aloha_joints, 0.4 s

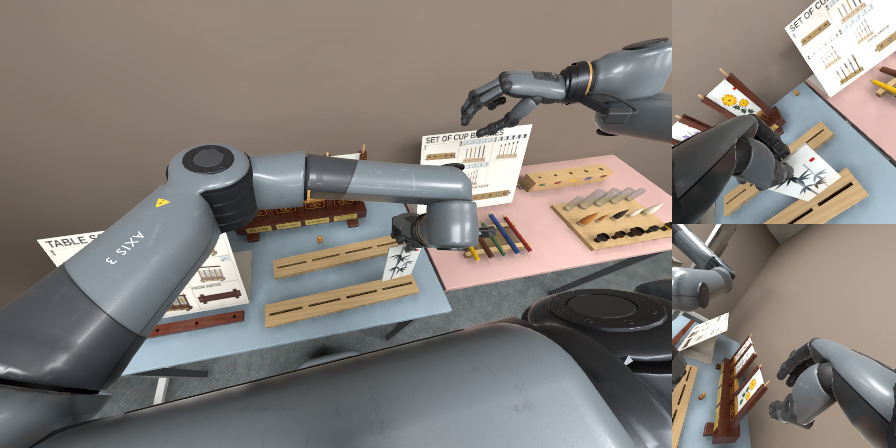R joints 35 115 -59 92 7 66 76, 499 -402 452, 24 43 -87, 44 75 49, 31, tips 17 23 124, 26 70 124, 6 70 124, -13 40 67. L joints 91 -3 -81 78 -123 87 -78, 358 -251 225, -12 0 -99, -99 -1 12, 0, tips 16 -41 123, 24 -56 124, 6 -56 124, -14 -42 56. Torso joints 759. Base. Head -12 55. Camera 121 -16 723, 56 -12 -82, -21 -98 0
[1.590, -0.059, -1.418, 1.361, -2.147, 1.520, -1.357, 0.00, 0.016, -0.041, 0.123, 0.024, -0.056, 0.124, 0.006, -0.056, 0.124, -0.014, -0.042, 0.056, 0.618, 2.000, -1.038, 1.613, 0.122, 1.145, 1.334, 0.32, 0.017, 0.023, 0.124, 0.026, 0.070, 0.124, 0.006, 0.070, 0.124, -0.013, 0.040, 0.067, 0.759, 0.000, 0.000, 0.000, -0.208, 0.960]

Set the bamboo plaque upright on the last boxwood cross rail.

[1.672, 0.169, -1.390, 1.450, -2.038, 1.479, -1.481, 0.00, 0.022, -0.074, 0.106, 0.023, -0.040, 0.117, 0.006, -0.039, 0.115, -0.013, -0.042, 0.057, 0.619, 2.003, -1.038, 1.615, 0.123, 1.146, 1.335, 0.32, 0.017, 0.023, 0.124, 0.026, 0.071, 0.124, 0.006, 0.070, 0.124, -0.013, 0.040, 0.067, 0.759, 0.000, 0.000, 0.000, -0.209, 0.960]
